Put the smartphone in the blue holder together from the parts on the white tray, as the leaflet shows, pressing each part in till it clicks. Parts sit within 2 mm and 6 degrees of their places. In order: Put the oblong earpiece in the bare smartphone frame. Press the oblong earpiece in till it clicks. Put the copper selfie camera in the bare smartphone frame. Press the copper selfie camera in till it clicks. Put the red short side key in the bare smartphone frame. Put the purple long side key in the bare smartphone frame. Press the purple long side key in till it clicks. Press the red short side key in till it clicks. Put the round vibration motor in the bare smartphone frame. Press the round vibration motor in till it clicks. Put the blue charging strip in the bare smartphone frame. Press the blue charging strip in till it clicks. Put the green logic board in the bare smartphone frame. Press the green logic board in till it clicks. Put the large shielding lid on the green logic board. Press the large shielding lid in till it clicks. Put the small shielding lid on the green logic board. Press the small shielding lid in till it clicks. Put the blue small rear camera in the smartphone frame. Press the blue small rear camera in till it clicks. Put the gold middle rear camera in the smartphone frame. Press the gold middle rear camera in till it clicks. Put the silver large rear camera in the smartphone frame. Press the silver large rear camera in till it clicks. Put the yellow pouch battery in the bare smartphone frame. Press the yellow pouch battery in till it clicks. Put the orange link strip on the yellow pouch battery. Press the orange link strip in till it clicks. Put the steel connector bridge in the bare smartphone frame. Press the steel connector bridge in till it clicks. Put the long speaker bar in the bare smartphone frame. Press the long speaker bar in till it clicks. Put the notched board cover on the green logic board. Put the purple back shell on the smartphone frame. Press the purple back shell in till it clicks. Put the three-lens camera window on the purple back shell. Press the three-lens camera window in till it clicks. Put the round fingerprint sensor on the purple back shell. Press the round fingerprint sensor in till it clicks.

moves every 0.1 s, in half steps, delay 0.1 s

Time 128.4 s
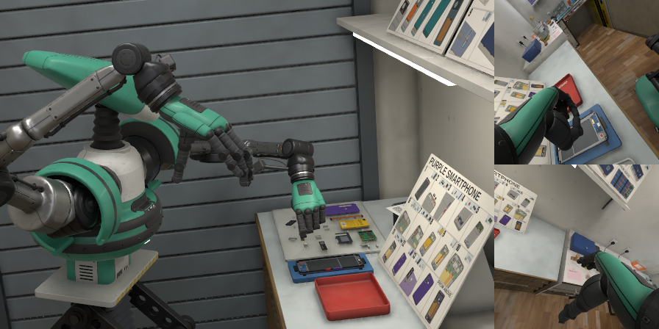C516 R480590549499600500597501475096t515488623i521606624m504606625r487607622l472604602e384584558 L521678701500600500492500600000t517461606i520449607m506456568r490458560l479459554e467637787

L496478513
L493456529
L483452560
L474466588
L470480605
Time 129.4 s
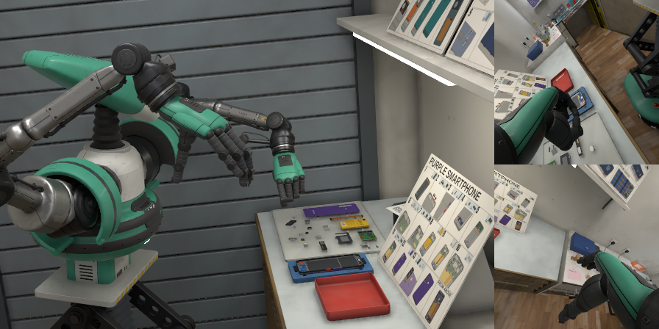C516 R480590549499600500597501475096t515488623i521606624m504606625r487607622l472604602e384584558 L511668736501600500492500600000t517461606i520449607m506456568r490458560l479459554e441605797

L478502580
L484500559
L491500530
L496500510
hold
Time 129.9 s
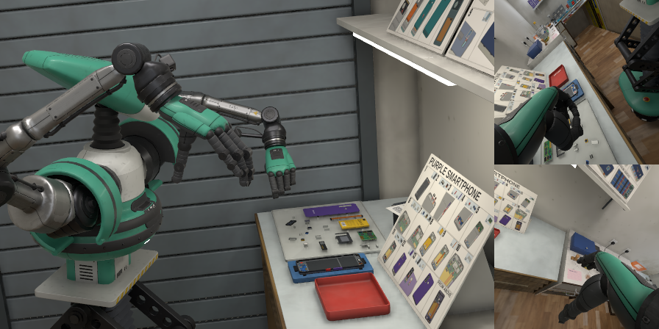C516 R480590549499600500597501475096t515488623i521606624m504606625r487607622l472604602e384584558 L507668752500600500492500600000t517461606i520449607m506456568r490458560l479459554e431598796

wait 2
L503498497499500499500
L505494491494500497500
L511488483488498492500
L517482472482496487500e494500500
L524474465476496481500e492498500
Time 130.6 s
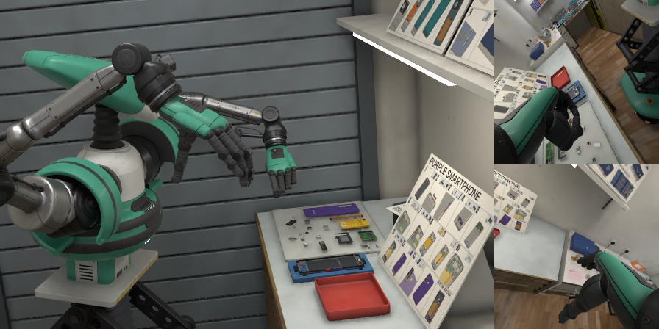C516 R480590549499600500597501476096t515488623i521606624m504606625r487607622l472604602e384584558 L508667750502600496491504600000t517461606i520449607m506456568r490458560l479459554e431599796

L531466460472494477500e492498500
L538458459468490473500e489500501
L543450461466484469500e486502501
L551442468465478468500e484502499
L557436476466472466500e483504501
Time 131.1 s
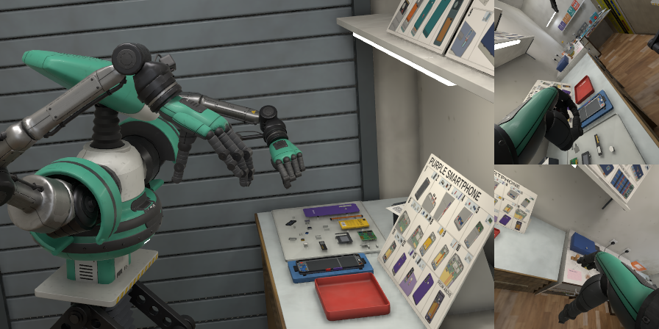C516 R480590549499600500597501476096t515488623i521606624m504606625r487607622l472604602e384584558 L517658739524593473487530594000t517461606i520449607m506456568r490458560l479459554e428599796

L560436490467466468500e483504501
L564438507469460469500e480504501
L563446523473452473500e480506501
L560458538478448480500e480508501
L551472554484444488500e477508501
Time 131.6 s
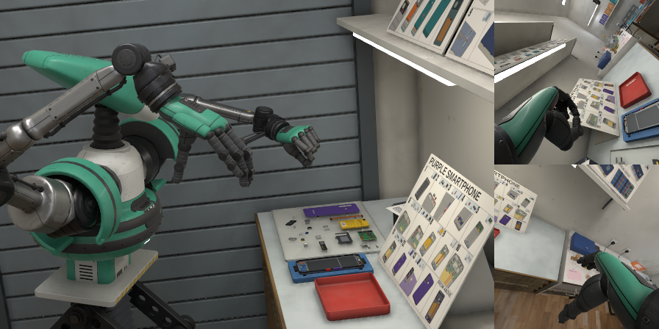C516 R480590549499600500597501475096t515488623i521606624m504606625r487607622l472604602e384584558 L534642738557574464472559576000t517461606i520449607m506456568r490458560l479459554e424599796

L540492563490444499500e477510501
L526510567493446510500e477512501
L510530566498450520500e479512500
L494546560503456527500e479512500
L478558548507466534500e482512499
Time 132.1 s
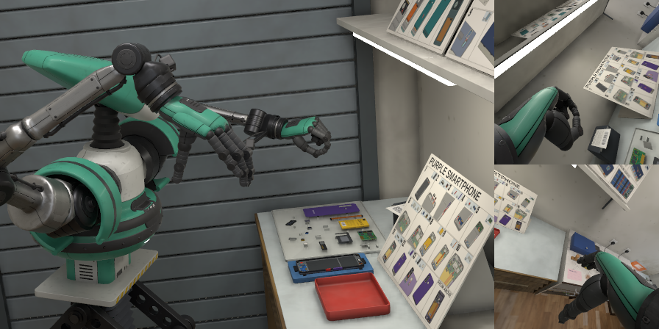C516 R480590549499600500597501475096t515488623i521606624m504606625r487607622l472604602e384584558 L543641754567573488441563551000t517461606i520449607m506456568r490458560l479459554e419601796

L463564534512478541500e483512501
L448568518512490546500e486512501
L438564503512500546500e486510501
L430558488509508546500e486508501
L427548477506516544500e490508499
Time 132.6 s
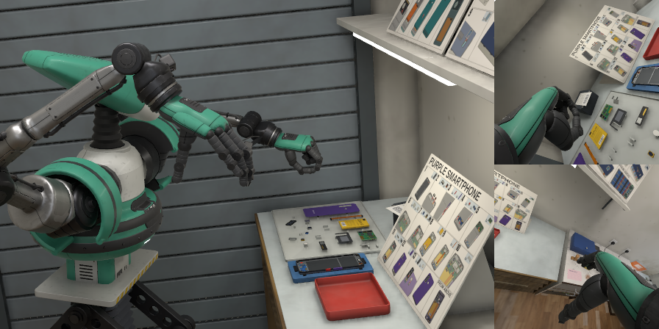C516 R480590549499600500597501476096t515488623i521606624m504606625r487607622l472604602e384584558 L532658762539592505416533543000t517461606i520449607m506456568r490458560l479459554e415604796

L428538472502522540500e493508499
L433528469499524534500e494508500
L442518472497524527500
L451512474497520521500
L462506479495518517500
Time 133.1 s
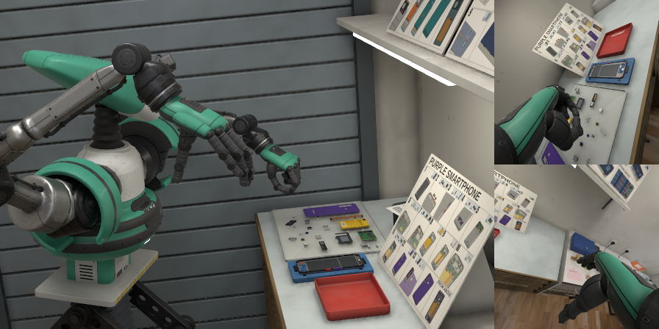C516 R480590549499600500597501475096t515488623i521606624m504606625r487607622l472604602e384584558 L513667755509600503419505558000t517461606i520449607m506456568r490458560l479459554e412606796

L474502484496512513500
L487500491497506506500
L496500496499502501500
hold
hold
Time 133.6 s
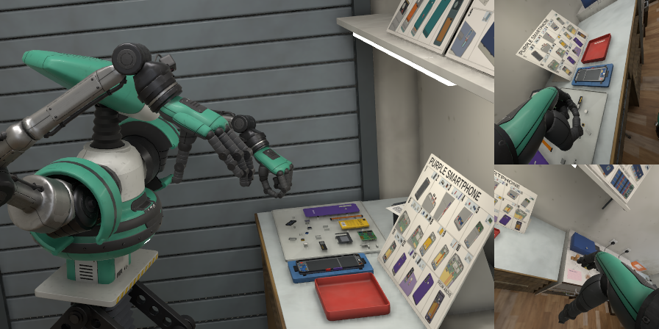C516 R480590549499600500597501476096t515488623i521606624m504606625r487607622l472604602e384584558 L507668752500600500425500566000t517461606i520449607m506456568r490458560l479459554e412606796

L526500502500494500500t500499499i500500499l500500501
L553500505500488500500t500506502i499492501m500500502r500500502l500500502
L581500506500478500500t498517502i498480501m500500505r500501504
L598500505500472500500t498521501i496475500m500500506r500501505l500500502
L606502502500470500500t499517499i497482499r500501503
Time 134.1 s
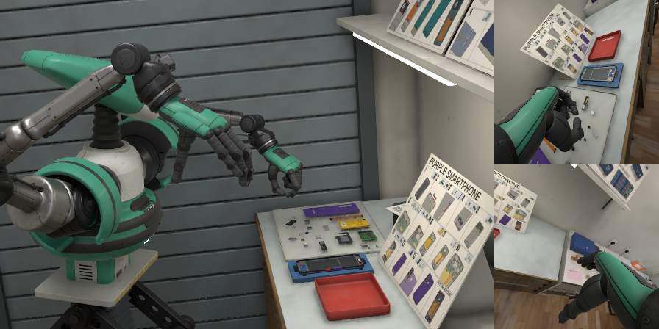C516 R480590549499600500597501475096t515488623i521606624m504606625r487607622l472604602e384584558 L516668752500600500420500559004t517467608i519440608m506457570r490459562l478460556e420607798

L608502501500468500500t499508499r500500502l500500502
L608506501501468499500t501503500r500500501
L608510501500468497500
L608518501500468497500l500501501
L603528499501468499500
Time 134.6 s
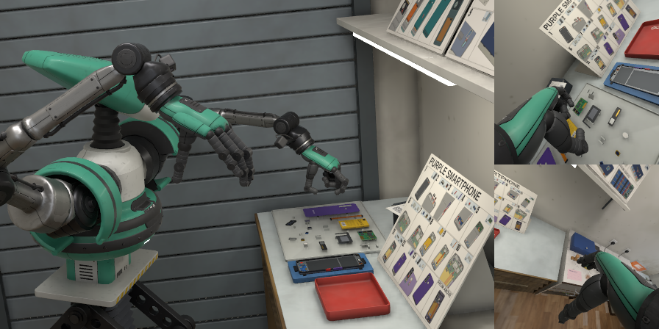C516 R480590549499600500597501475096t515488623i521606624m504606625r487607622l472604602e384584558 L543670753499600500407499536030t516484607i516422607m506456574r490460566l478460558e445615798

L591550499501468499500l501501501
L575568498503468497500
L551582498503468497500
L530584497501470499500
L513574501501474499500
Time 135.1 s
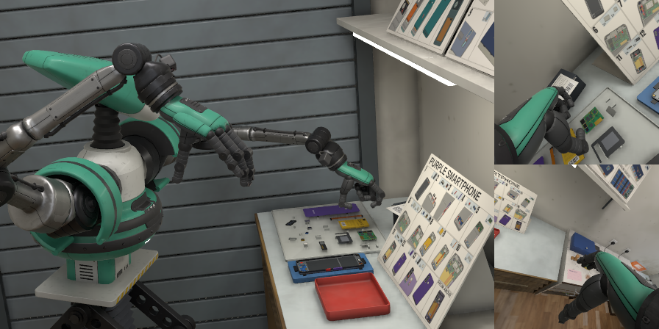C516 R480590549499600500597501475096t515488623i521606624m504606625r487607622l472604602e384584558 L564684752499600500400499509030t517484607i516422607m506456574r490460566l479461560e463628791

L504554501500480497500
L500528503
L499512499501496499500
L500500500
hold
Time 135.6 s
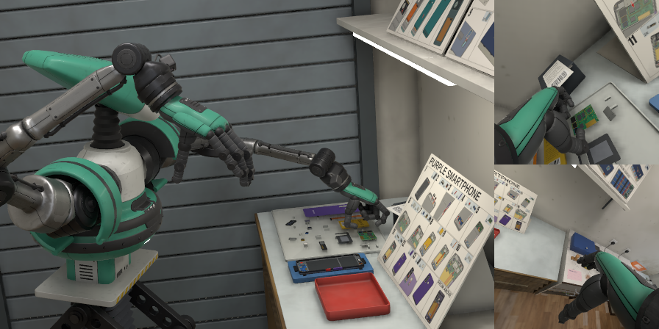C516 R480590549499600500597501476096t515488623i521606624m504606625r487607622l472604602e384584558 L565696752500600500400500495030t517484607i516422607m506456574r490460566l479461560e466632789

hold
hold
L499510501
L499522501
L499526501e506500497
L500522500
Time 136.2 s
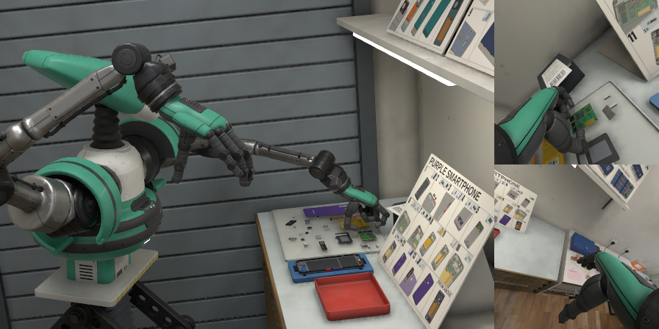C516 R480590549499600500597501475096t515488623i521606624m504606625r487607622l472604602e384584558 L565698752500600500400500495030t517484607i516422607m506456574r490460566l479461560e466632789

L501514501
L500510500
L499504501
hold
hold
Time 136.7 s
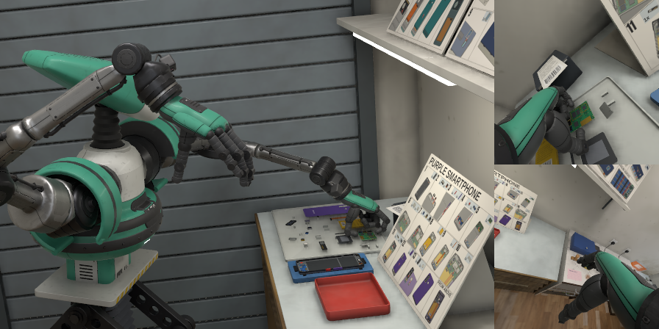C516 R480590549499600500597501476096t515488623i521606624m504606625r487607622l472604602e384584558 L565701752500600500400500495030t517484607i516422607m506456574r490460566l479461560e467633788

hold
Lt500496499i501505500
hold
Lt500494499i500505500
Li500505500
Li500505500
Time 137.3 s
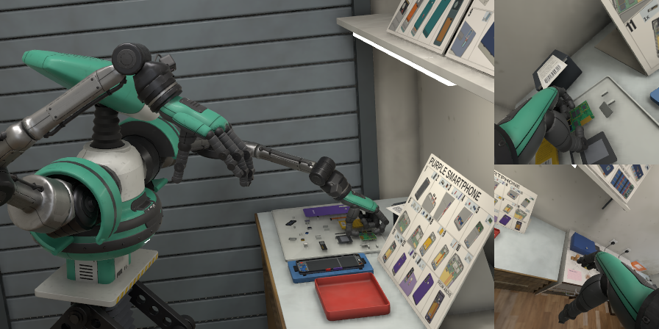C516 R480590549499600500597501476096t515488623i521606624m504606625r487607622l472604602e384584558 L565702752500600500400500495022t517479606i517427607m506456574r490460566l479461560e467633789

Lt500502500i500501500
L500500500t500499499i501503498m500500498r500500498l500500498
Lt500497499m500500497r500500497
L500498500t500495499i500504499m500500497r500500497l501500497
L500494500m500500497r500500497
L500490500m500500497r500500497l501499498
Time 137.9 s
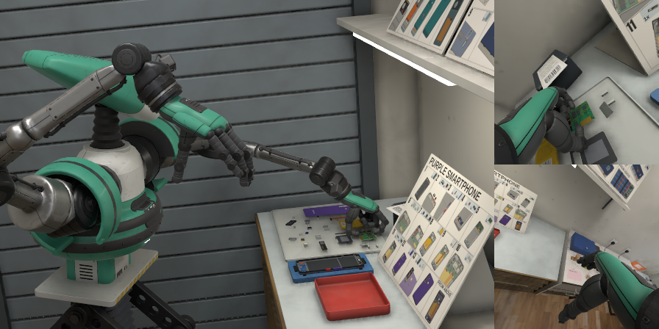C516 R480590549499600500597501476096t515488623i521606624m504606625r487607622l472604602e384584558 L565701752500600500400500495022t517479607i517428607m506456571r490460564l479461557e467633788

L500486500i501505499m500500497r500500497l500500498
L500482500t500497499m500500497r500500497l500500498
L500476500
L500480500500502500500m500500497r500499498l500499498
hold
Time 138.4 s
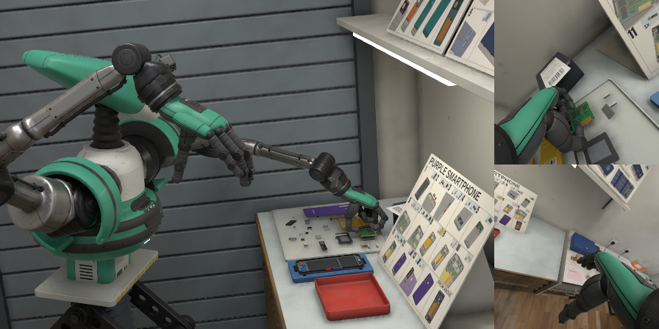C516 R480590549499600500597501476096t515488623i521606624m504606625r487607622l472604602e384584558 L565698752500600500400500495022t517479607i517428608m506456567r490460559l479460554e466632789

L499498499
Lm500499499r499499499l500499499
hold
L498490493
L492470479
L482460454499498501500
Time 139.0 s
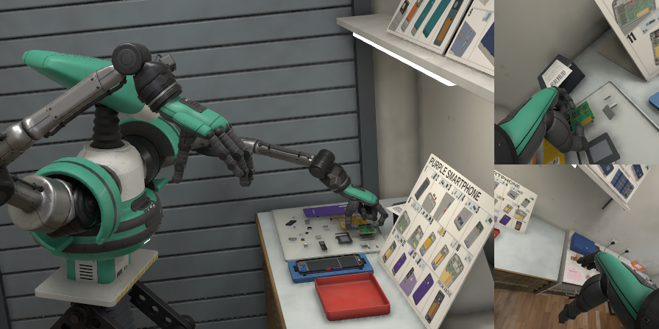C516 R480590549499600500597501476096t515488623i521606624m504606625r487607622l472604602e384584558 L565696752500600500400500495022t517479607i517428608m506455564r490458558l478459552e466631789

L470466426497498500500
L463480404
L460490396497500500500
L458498394496500502500
L460502396
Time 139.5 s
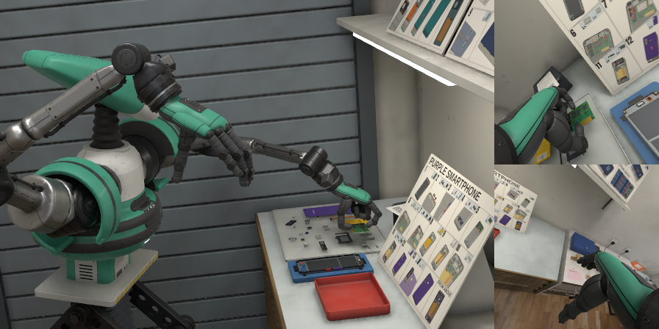C516 R480590549499600500597501475096t515488623i521606624m504606625r487607622l472604602e384584558 L558689733500600499400500494022t517479607i517428608m506455564r490458558l478459552e468632788

L461510400497498500500e534520472
L463516404497498500500
L470526424497500500500
L481534450497500500500
L490532478
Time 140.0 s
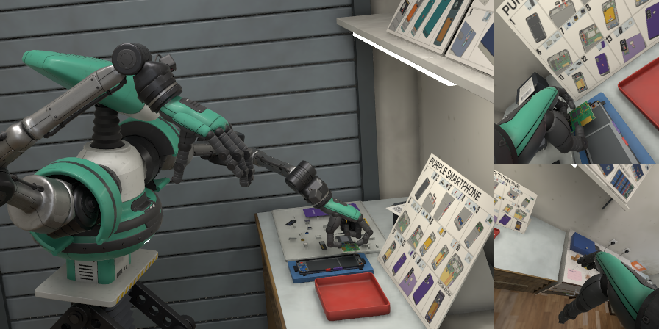C516 R480590549499600500597501475096t515488623i521606624m504606625r487607622l472604602e384584558 L548692709500600496400500493022t517479607i517428608m506455564r490458558l478459552e476638781

L495518493499500501500
hold
hold
hold
hold
L501502501
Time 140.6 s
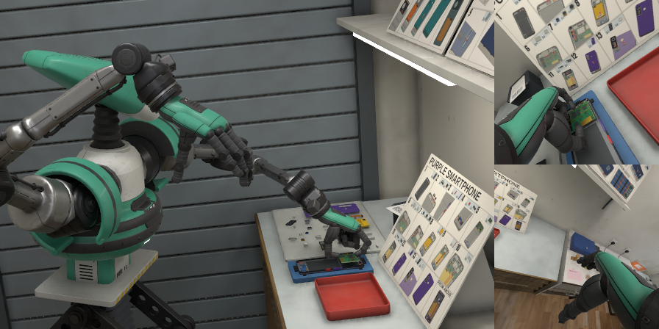C516 R480590549499600500597501475096t515488623i521606624m504606625r487607622l472604602e384584558 L547697706500600495400499493022t517479607i517428608m506455564r490458558l478459552e477640779

L501506501497500500500
L501508501
L500506503497502500500
hold
L499502501
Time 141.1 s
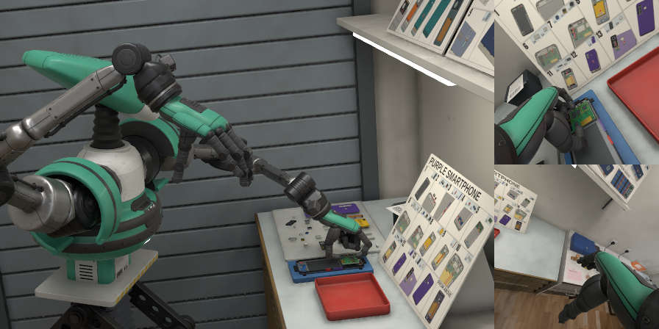C516 R480590549499600500597501476096t515488623i521606624m504606625r487607622l472604602e384584558 L547698706500600493400499494022t517479607i517428608m506455564r490458558l478459552e476640779

hold
hold
hold
L501500499499500501500
L500498497i500504498r500499500
L499498499499500501500t500499500i500501500r500499500
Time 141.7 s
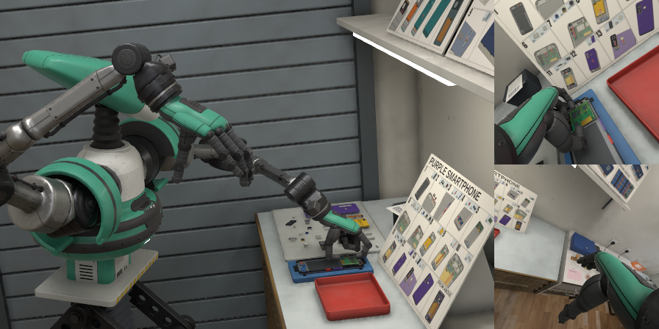C516 R480590549499600500597501475096t515488623i521606624m504606625r487607622l472604602e384584558 L547698706499600493400499494022t517479607i517428608m506455564r490458558l478459552e476640780

Lt500501500i500499500r500501500
Lt500502500i500498500r500501500
L500500500t500503500i500497500
Lt499505501i499495500m500501503r500500502l500500502
Lt499506504i499493503m500501506r500501504l501502503
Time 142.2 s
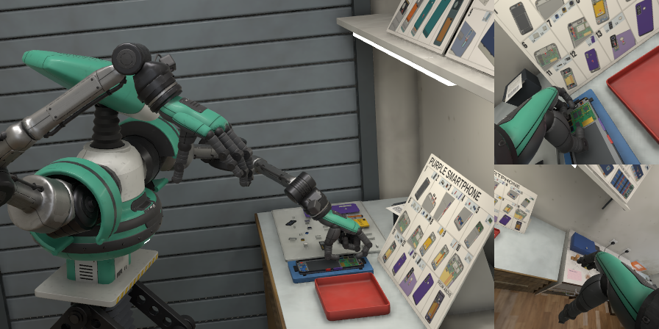C516 R480590549499600500597501475096t515488623i521606624m504606625r487607622l472604602e384584558 L547698706499600492400498494026t517482607i517426608m506455564r490459558l478459552e476640780

Lt499505503m500501507l501502503
Lm500500506l500501502
Li499497501r500500502l500500502
L501500501i499497501m500500502r500500502l500500502
L501494501r500500502
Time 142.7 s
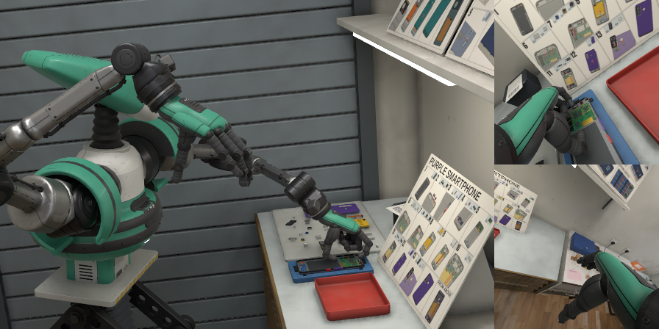C516 R480590549499600500597501475096t515488623i521606624m504606625r487607622l472604602e384584558 L547698706499600492400498494034t516487610i516421610m506456573r490460562l478460556e476640780

L500486500501502501500t500497497i500501498m500500501r500500503l501500503
L500484500501516501500t501491497i501508497
L499488499501530499500t501488497i502512497r500500502
L500492500503538497500t501489499i501510499
L500492500503540497500t501491499
